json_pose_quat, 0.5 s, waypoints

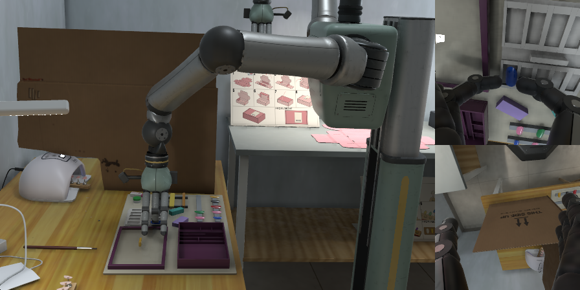R 279 -251 433, 0 0 -100, 0 100 0, 126, tips 0 -75 145, 23 74 147, 0 74 147, -23 74 147. L 555 215 21, 0 9 -100, 9 -99 -9, 16, tips 0 19 128, 23 -91 138, 0 -14 131, -23 -91 138. Base. Camera 385 1426 565, 1 -96 -27, -100 -2 3
{"right": {"position": [0.279, -0.251, 0.433], "rotation": [0.001, 0.000, -1.000, 0.000], "gripper": 0.126, "thumb": [0.000, -0.075, 0.145], "index": [0.023, 0.074, 0.147], "middle": [0.000, 0.074, 0.147], "ring": [-0.023, 0.074, 0.147]}, "left": {"position": [0.555, 0.215, 0.021], "rotation": [0.045, -0.998, -0.043, -0.001], "gripper": 0.016, "thumb": [0.000, 0.019, 0.128], "index": [0.023, -0.091, 0.138], "middle": [0.000, -0.014, 0.131], "ring": [-0.023, -0.091, 0.138]}, "base": [0.000, 0.000, 0.000]}

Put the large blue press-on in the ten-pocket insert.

{"right": {"position": [0.279, -0.250, 0.433]}, "left": {"position": [0.554, 0.216, 0.035], "gripper": 0.014, "thumb": [0.000, 0.017, 0.129], "index": [0.023, -0.102, 0.130], "ring": [-0.023, -0.102, 0.129]}}
